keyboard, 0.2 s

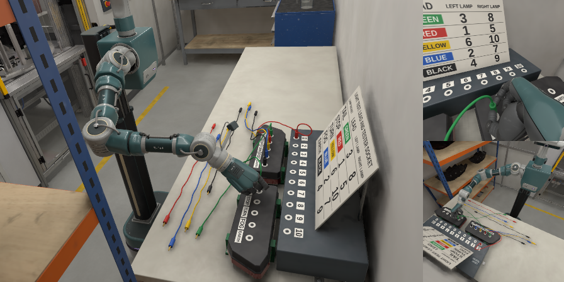R 87 693 775, 48 82 32, 57 -2 -82, 2, tips 17 34 106, 18 58 108, 7 45 62, -10 43 56, -22 42 51. Base. Camera 788, -5 55 83, 100 10 0

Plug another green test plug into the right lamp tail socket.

> a1 f6 x2
